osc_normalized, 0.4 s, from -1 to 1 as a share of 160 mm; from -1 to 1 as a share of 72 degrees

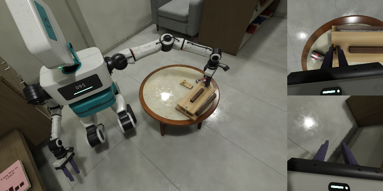R 333 -323 322, 57 0 -82, 71 -49 50, 50. L 247 774 515, 0 0 -100, 48 -87 0, 17. Base. Camera 785 149 1364, -62 16 -77, 41 90 -14

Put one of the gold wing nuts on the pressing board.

[0.000, 0.000, 0.000, 0.000, 0.000, 0.000, 0.23, -0.001, 0.000, -0.015, 0.000, 0.000, -0.318, 1.00, 0.000, 0.000, 0.000]
